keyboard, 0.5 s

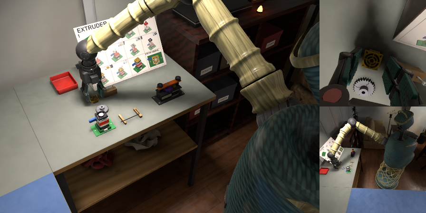R -281 856 987, -2 100 0, 83 1 56, 56. Base. Camera 895, 2 68 73, 100 -2 0

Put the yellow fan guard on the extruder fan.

> a2 f9 s1 x1
